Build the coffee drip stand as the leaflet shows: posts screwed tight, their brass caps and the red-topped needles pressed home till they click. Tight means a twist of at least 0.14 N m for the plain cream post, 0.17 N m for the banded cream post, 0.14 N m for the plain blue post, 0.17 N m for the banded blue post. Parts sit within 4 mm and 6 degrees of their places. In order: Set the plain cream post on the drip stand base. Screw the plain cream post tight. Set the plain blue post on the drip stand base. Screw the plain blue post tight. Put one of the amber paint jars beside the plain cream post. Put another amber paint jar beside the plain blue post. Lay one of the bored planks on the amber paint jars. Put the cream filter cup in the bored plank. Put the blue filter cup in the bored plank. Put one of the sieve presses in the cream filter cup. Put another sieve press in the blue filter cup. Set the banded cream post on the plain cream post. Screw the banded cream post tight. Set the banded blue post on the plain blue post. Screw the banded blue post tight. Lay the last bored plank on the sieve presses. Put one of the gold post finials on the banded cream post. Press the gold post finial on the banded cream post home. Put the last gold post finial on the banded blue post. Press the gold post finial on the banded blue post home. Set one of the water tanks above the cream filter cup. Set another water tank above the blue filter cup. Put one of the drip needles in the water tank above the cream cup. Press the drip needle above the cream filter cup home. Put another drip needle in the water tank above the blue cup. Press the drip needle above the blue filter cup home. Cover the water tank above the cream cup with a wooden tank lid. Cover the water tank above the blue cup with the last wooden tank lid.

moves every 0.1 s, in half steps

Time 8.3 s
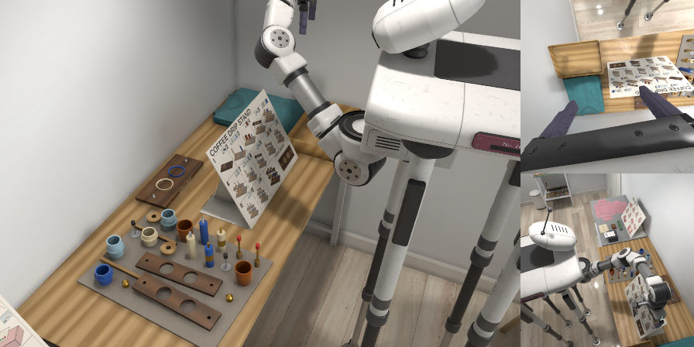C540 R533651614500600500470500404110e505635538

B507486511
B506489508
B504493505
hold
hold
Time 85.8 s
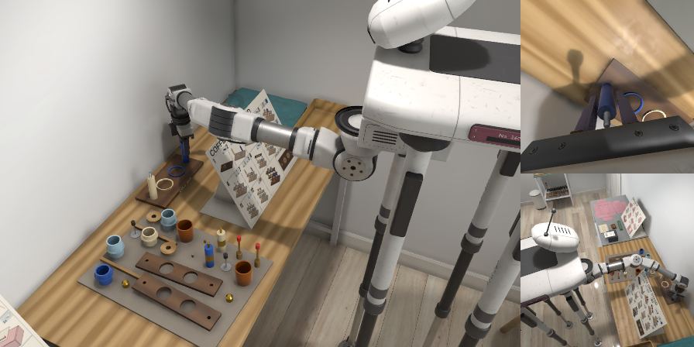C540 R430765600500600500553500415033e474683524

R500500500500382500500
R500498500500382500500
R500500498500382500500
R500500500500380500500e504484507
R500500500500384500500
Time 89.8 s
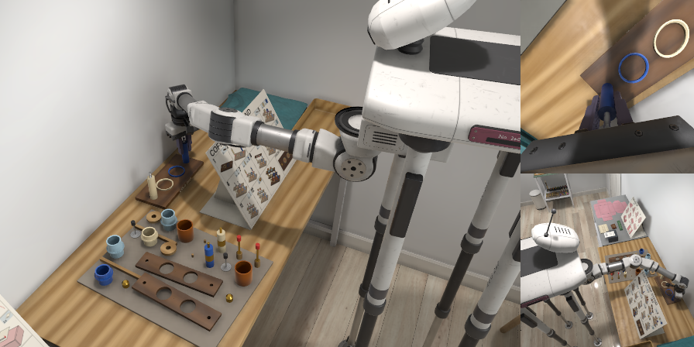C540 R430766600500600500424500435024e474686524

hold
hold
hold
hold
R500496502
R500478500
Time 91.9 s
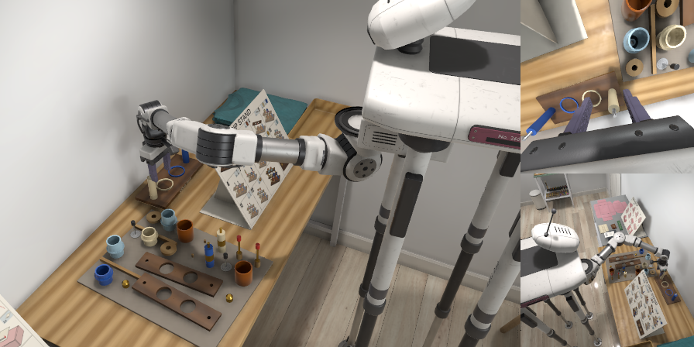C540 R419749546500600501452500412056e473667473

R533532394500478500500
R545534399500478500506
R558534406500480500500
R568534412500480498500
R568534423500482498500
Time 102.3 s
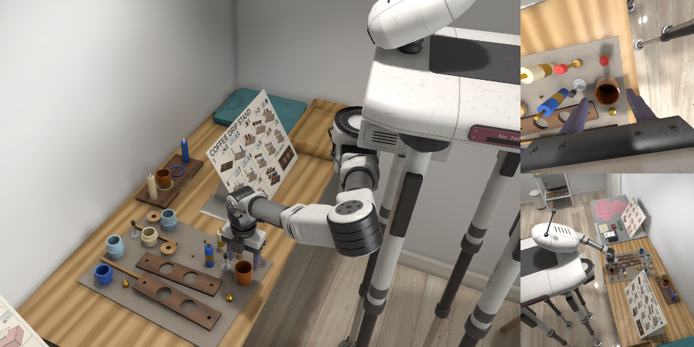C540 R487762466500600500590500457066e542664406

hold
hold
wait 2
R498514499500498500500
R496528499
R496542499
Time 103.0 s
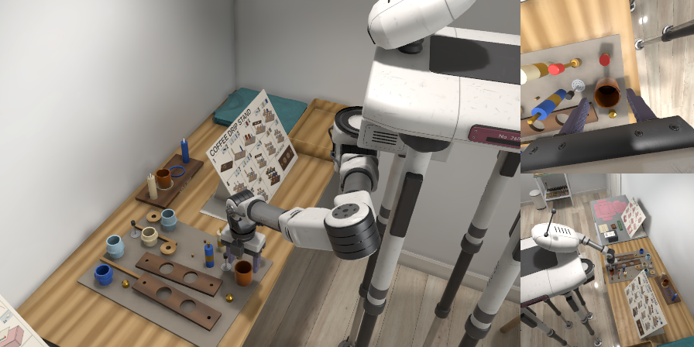C540 R487766466500600500590500457066e541665406

R498544500
R500536500
R500522500
R500510500
hold
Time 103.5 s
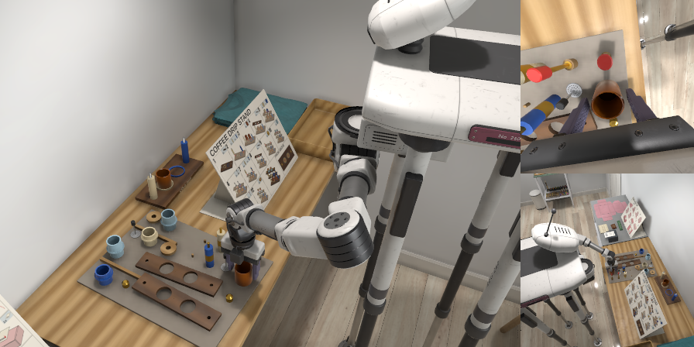C540 R487773466500600500590500457066e538671406

hold
R502500500500500500480
hold
R500500500
hold
hold
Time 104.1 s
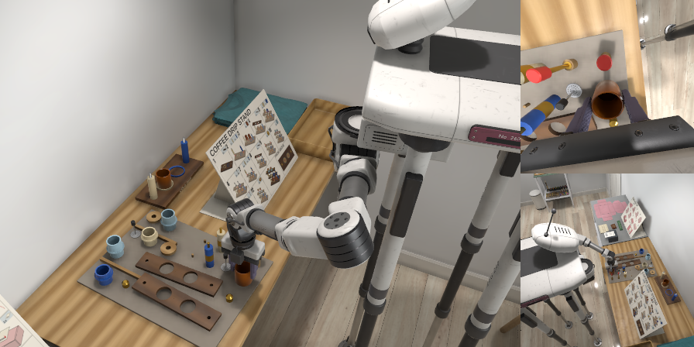C540 R487773466500600500590500457052e538671405

hold
hold
R500500500500500500495
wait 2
R500478500
R498454500
R491424504
R480406511
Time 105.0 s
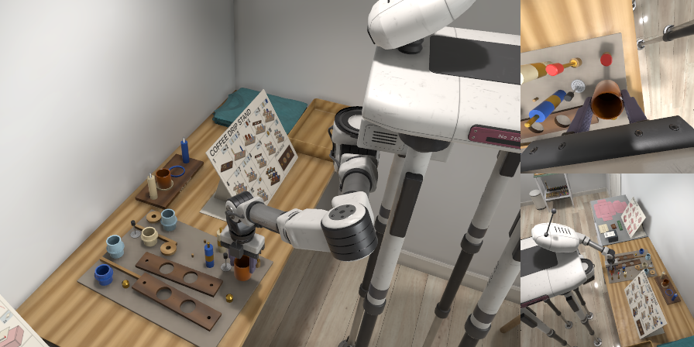C540 R486764466500600500590500457049e540665406

R462404521e491458514
R442414532e469500507
R422438543e433520513
R409460552500498500500e411516523
R404480557e396508538
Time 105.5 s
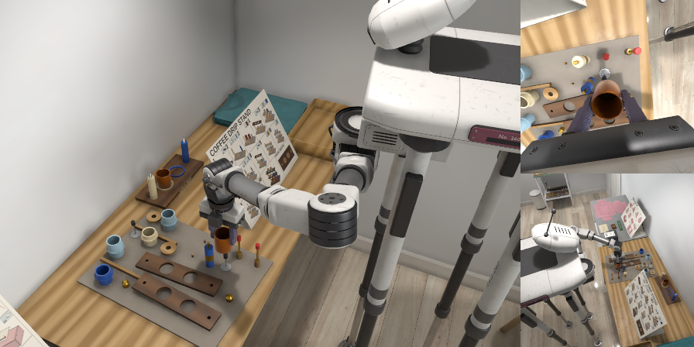C540 R471745475500600500591500458049e529662410

R403488561
R404490565500498502500
R407490569
R412490574
R417492577500498500500
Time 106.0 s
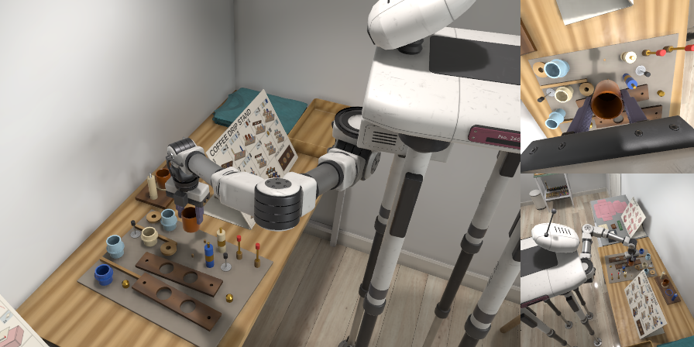C540 R447743492500600500591500459049e504664424

R420492582
R426492587
R433492591500498502500
R438492596
R445492601
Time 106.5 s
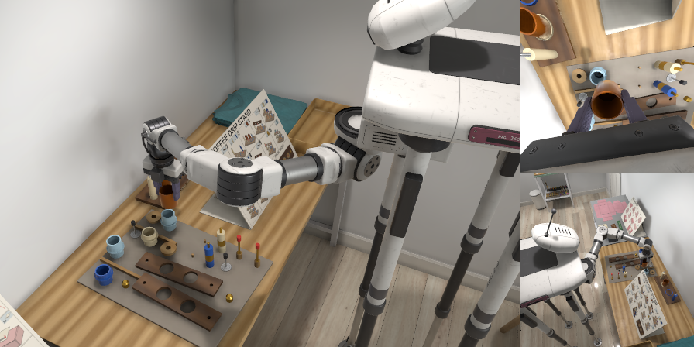C540 R429741514500600501592500461049e485667444

R454494603
R463496607500498500500
R470496610
R479496614
R487496614500498502500
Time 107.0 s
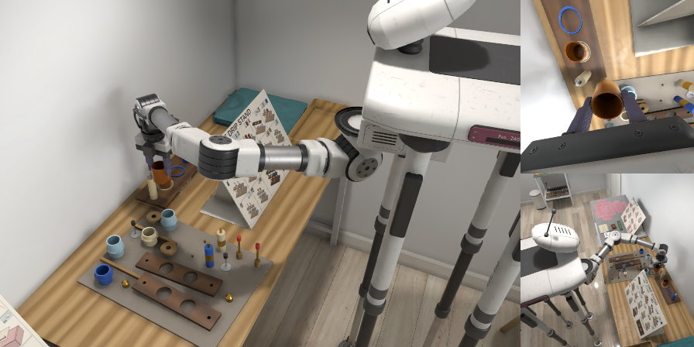C540 R420739539501600500592499461049e473670469

R497496613
R504498614
R510506615
R513516612
R513540600500498502500
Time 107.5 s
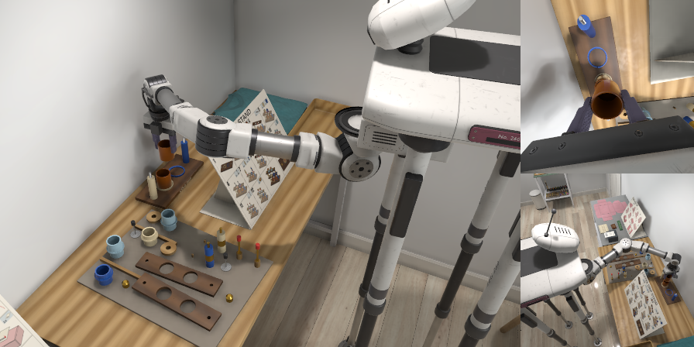C540 R420740571501600500593500462049e469674495

R511562584
R507582556
R503582532500500500500
R503564514
R501538506
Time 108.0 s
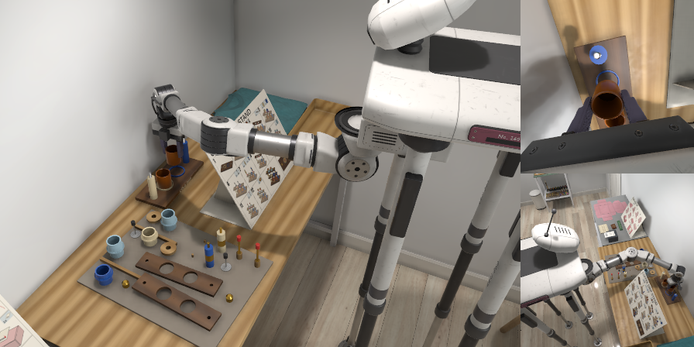C540 R422758584500600500593500463049e470684508

R500516500
hold
R500500498
hold
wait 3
R502516501
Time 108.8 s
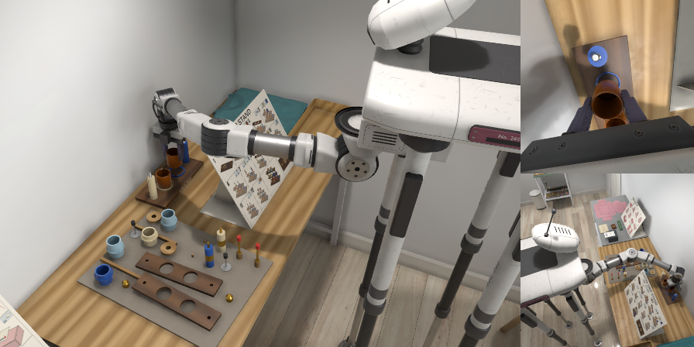C540 R422760584500600500593500463049e470685508

R507532503
R507540503
R502534501
R500526500
R500520500
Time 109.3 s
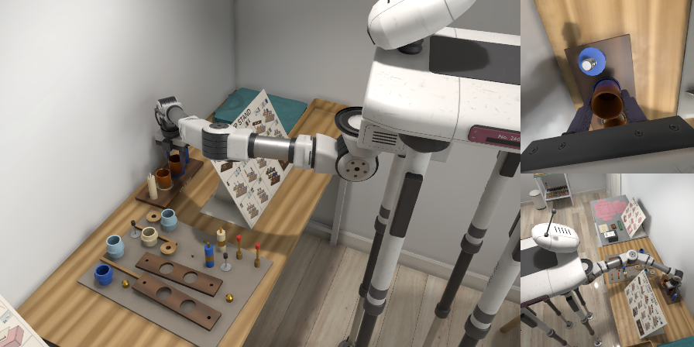C540 R423769584500600500593500463049e470690509

hold
hold
R500502500500500500513
hold
hold
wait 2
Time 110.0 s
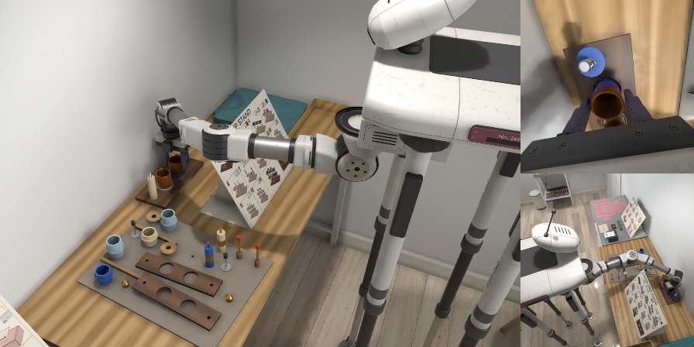C540 R423770584500600500593500463062e470690509

hold
R500496500
R500478500
R500458498
R501444485502496500500
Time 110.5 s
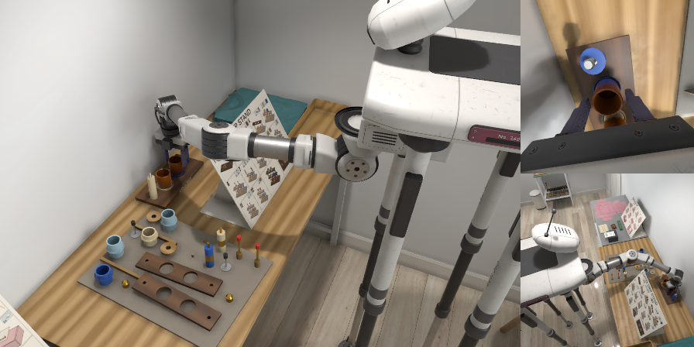C540 R423767584500600500593500463062e470688509

R505444466500490500500
R508454435500480500500
R511468407500472500500
R513482388502466500500
R517490385502466500504
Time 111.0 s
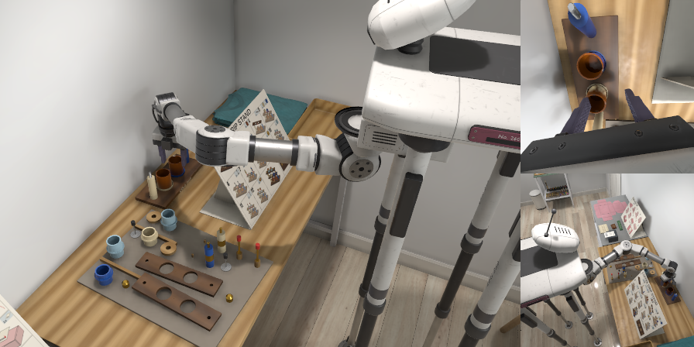C540 R425755567499600501598501481062e469679488

R517498385500466500500
R517500385500466500500
R517502385500466500500
R514500384500466500500
R515500386500466500500
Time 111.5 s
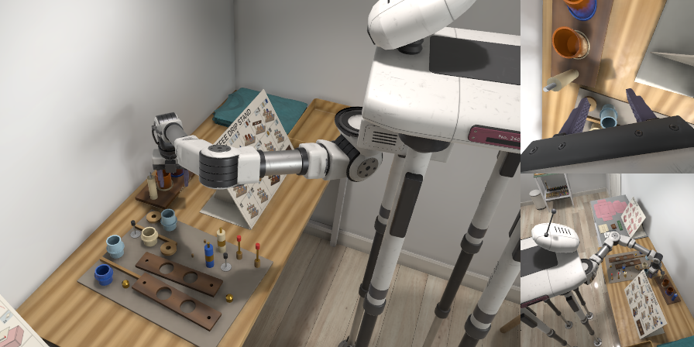C540 R429755538498600502599502511066e475673461

R515500386502466500504
R517500385502466500500
R515500386500466498500
R515500386500466500500
R515500386502464500500
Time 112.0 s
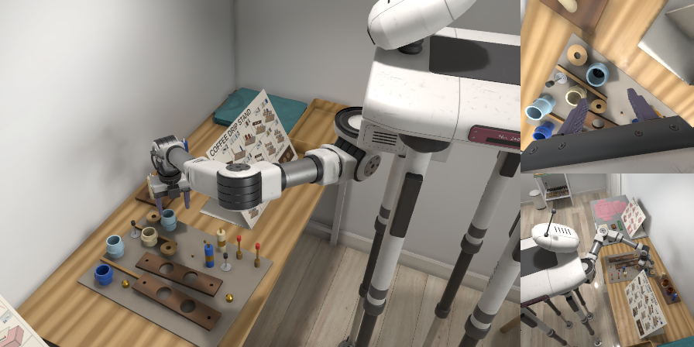C540 R433755509497600502592502540070e488669439

R517502385502464500500
R515500386502466500504
R515500386500466500500
R515500386500466500500
R515502386502466500500
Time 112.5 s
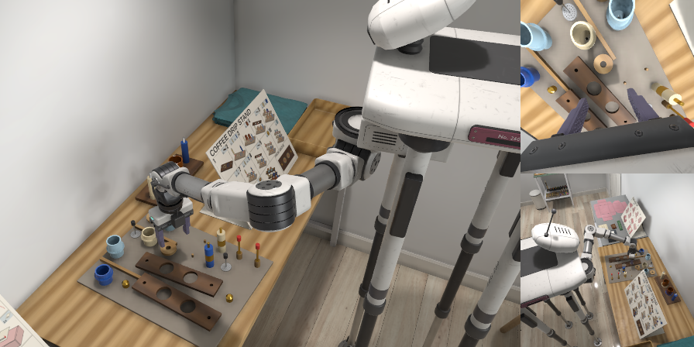C540 R437755480496600503575501566074e505666423

R515504386502466500500
R515510386501466498500
R516516390500468498500
R515532404500472500500
R511542422500476500500
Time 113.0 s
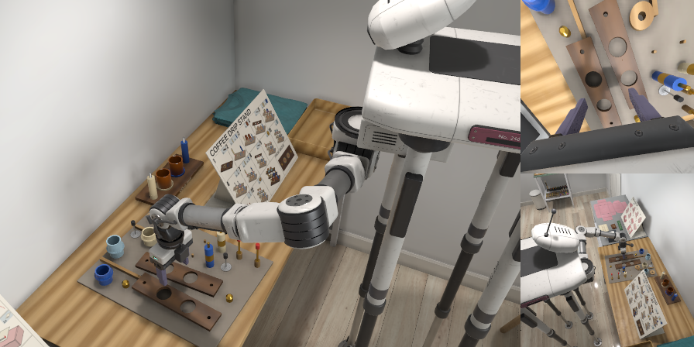C540 R441759452496600503554500584074e520667413

R506542454502486500500
R501532479500494500500
R501518496
hold
hold
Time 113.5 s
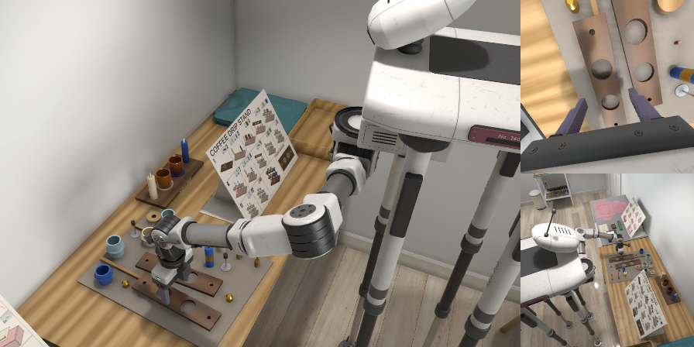C540 R442766445496600503548499588074e521671411

hold
hold
R496516501
R495534503498500500500
R495552503
R495558503499500502500
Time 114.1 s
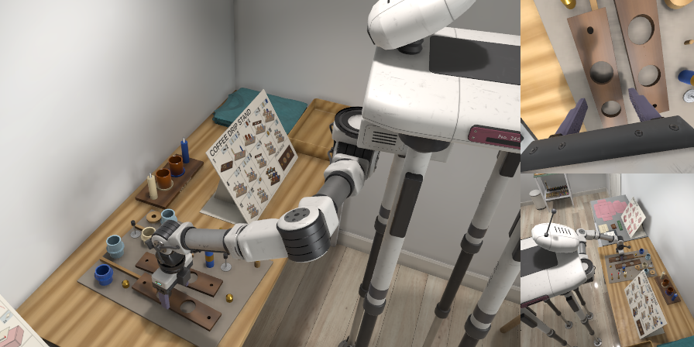C540 R441773446496600502548500588074e519674412

R496548501
R498530500
R500512500
R500504500
hold
R500500500500500500460
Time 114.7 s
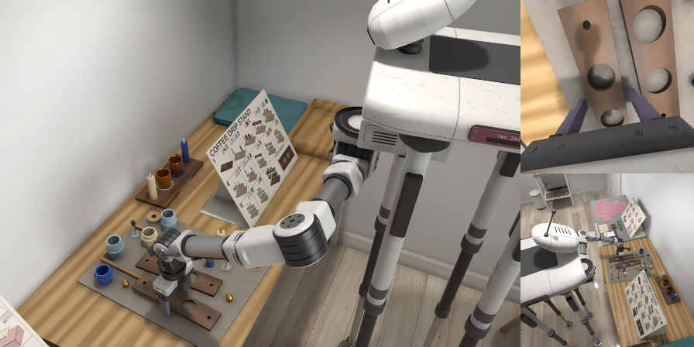C540 R441779446495600502548501588074e518679412

R500500500500500500460
R500500500500500500460
hold
R500500500500500500460
R500500500500500500490
R500500500500500500490
R500500500500500500490
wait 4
R501478504
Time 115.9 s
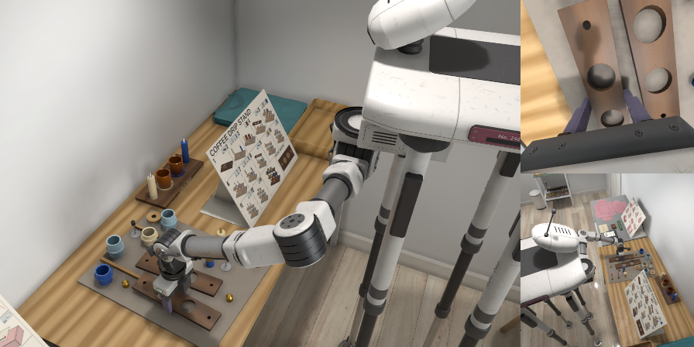C540 R441779446495600502548501588057e518679412

R501454512500504500500
R495438542498514500500
R488438575498524499500
R482446601498532498500
R480458609498536499500
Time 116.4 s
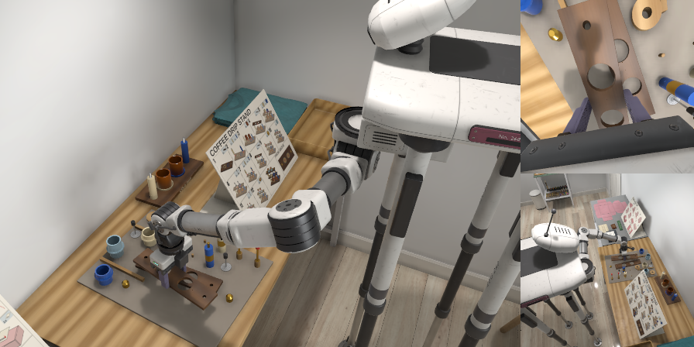C540 R439767456495600501558502582057e513671416

R481468615500538500500
R479474616500538500500
R479476616498538499500
R479476616498538499500
R479474616500538500500
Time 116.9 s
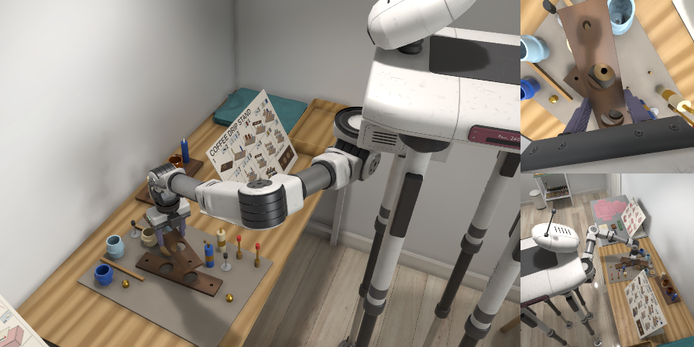C540 R434759485497600501581502558057e497669429

R479476616500538500500
R479476616500538500500
R480476618498538500500
R479476616498538500500
R480474618500538500500
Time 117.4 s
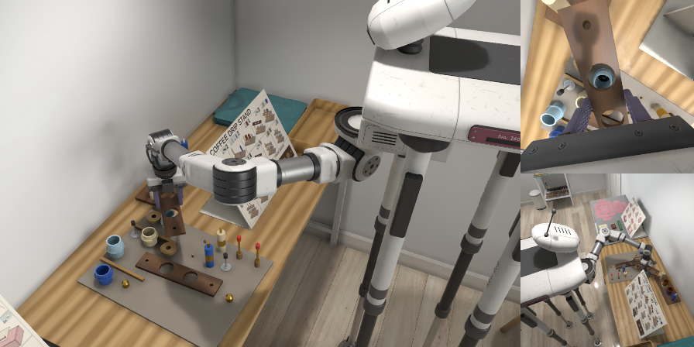C540 R429752518497600501597502525057e482669447

R479476616500538498500
R479476616500538500500
R479476616500538500500
R479474616500538500500
R479478616500538500500
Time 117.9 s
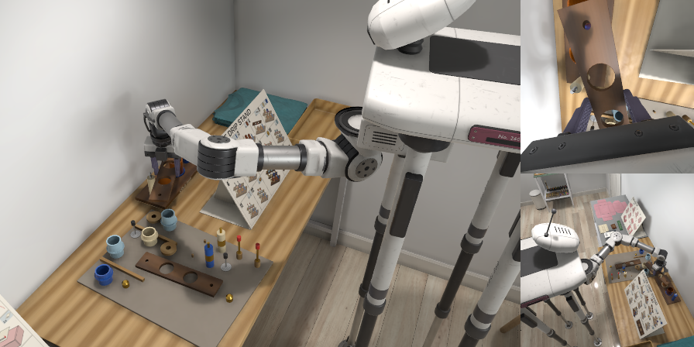C540 R423746547499600501600501491057e472671471

R479482616500538500500
R482488609500536500500
R483496596500532500500
R489508566500522500500
R492514537500512500500
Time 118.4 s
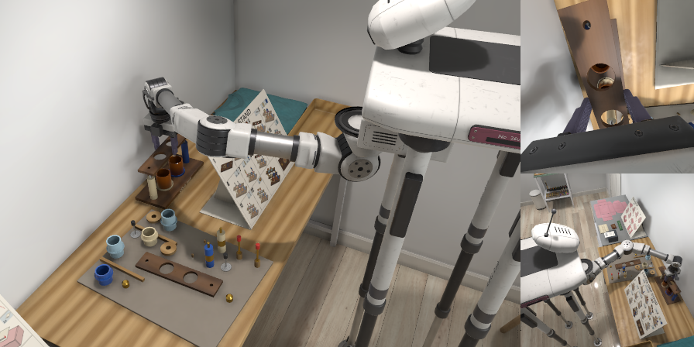C540 R419744571500600501593500464057e469676497

R495510513
R499504502500502502500
hold
hold
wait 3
R501504504
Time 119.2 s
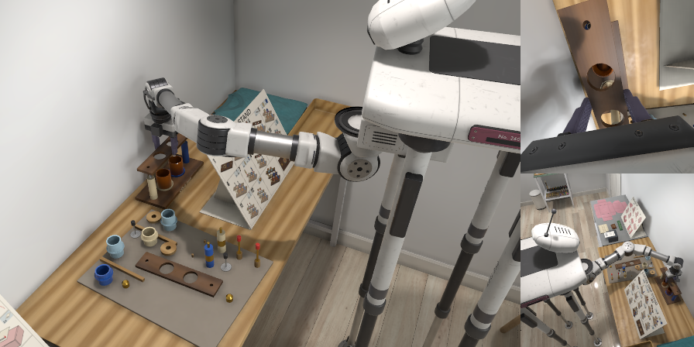C540 R419746574499600501592501461057e469677499

R502508508500500498500
R502516508
R501520504
R500526500
R500528500
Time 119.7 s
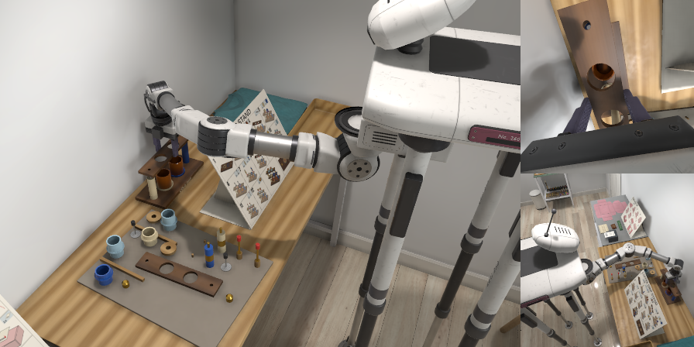C540 R419750575500600500592500461057e469679500

R502530500
R502526500
R500516498
hold
hold
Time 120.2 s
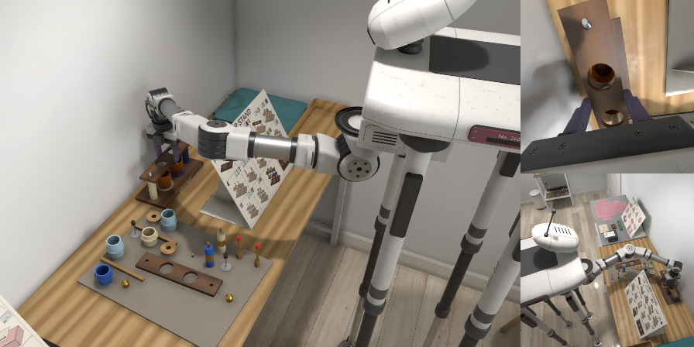C540 R419755575500600500592500461057e469682500

R500500500
hold
R500500500500500500510
hold
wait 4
R500490498
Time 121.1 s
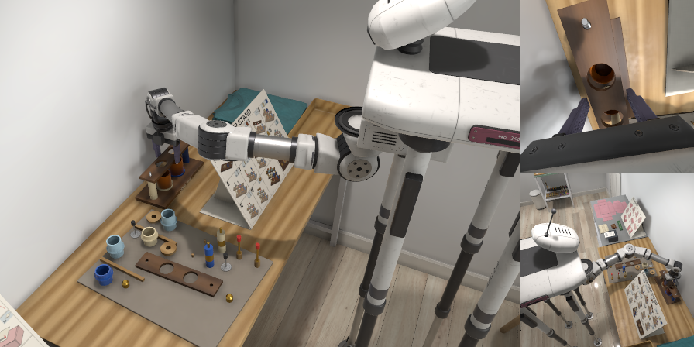C540 R419755575500600500592500461067e469682500

R499468496
R492452475
R483448442
R473462412500500500495
R470478396
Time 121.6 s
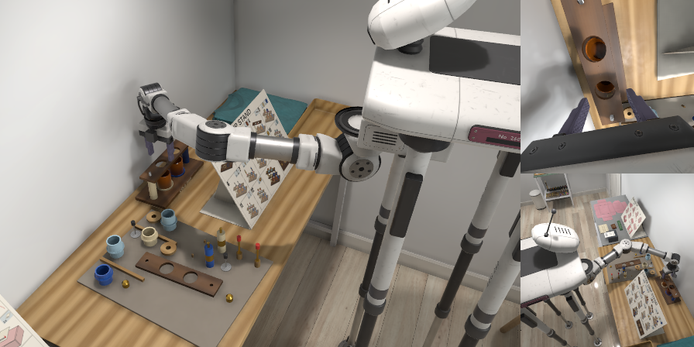C540 R415745562500600501592500461067e469676492

R470496388500502500500
R474504385
R481510383
R488514384
R495518382500502498496
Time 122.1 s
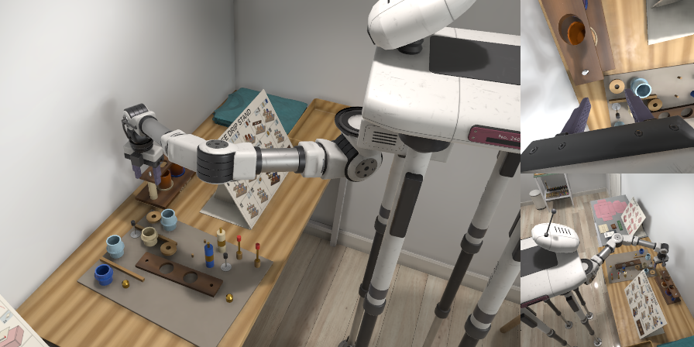C540 R410746533500600501592501460058e472675470

R502522385
R508530385
R514536390
R516548402
R515562423500502500500
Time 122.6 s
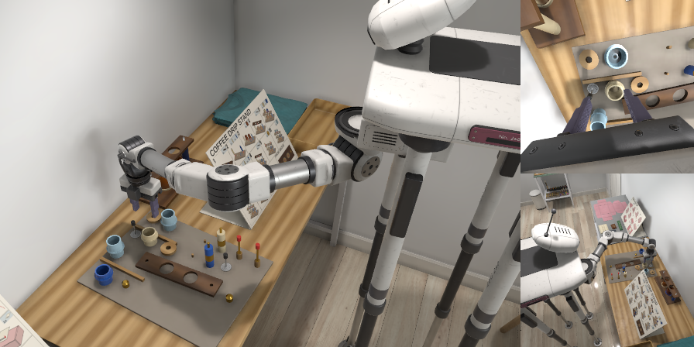C540 R413756506500600501591500459058e480678449

R511564450
R505548476
R503528493
hold
hold
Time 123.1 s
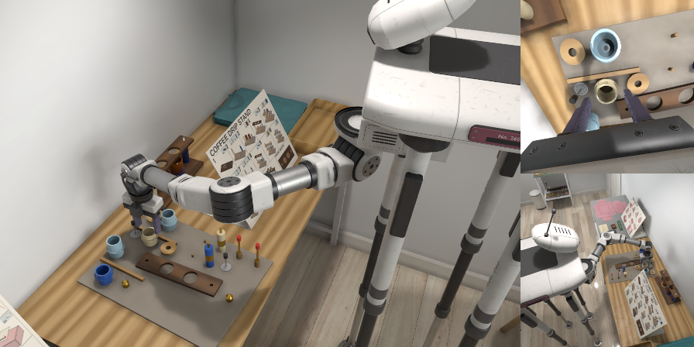C540 R414765501500600501591500458058e482683445

R498500500
hold
hold
hold
R500518502
R499534502498500500500
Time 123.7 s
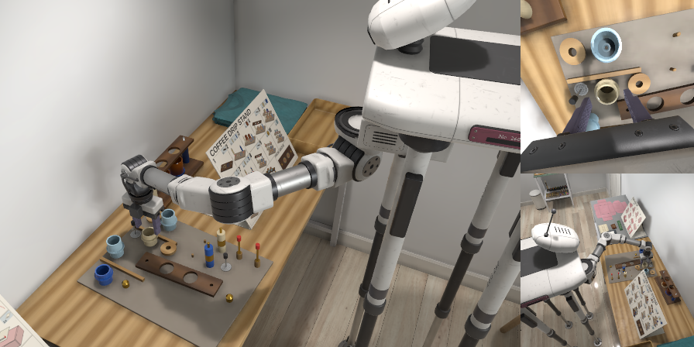C540 R414765501500600500591500458058e482683445

R499540502
R498528500
R500514498
hold
hold
R500500502500500500480
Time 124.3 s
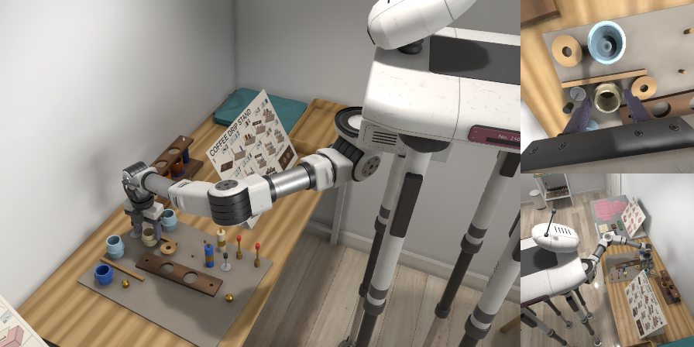C540 R414772501500600500591500458058e481686447

hold
hold
hold
hold
hold
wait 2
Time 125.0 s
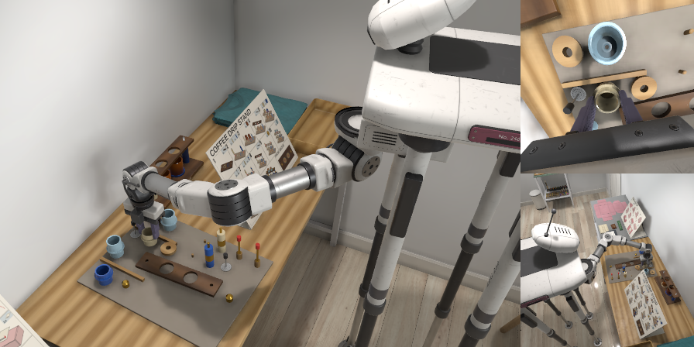C540 R414772501500600500591500458041e481686447

hold
hold
R500500500500500500495
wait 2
R500480500
R499456504
R500428518
R500414537
R502414561
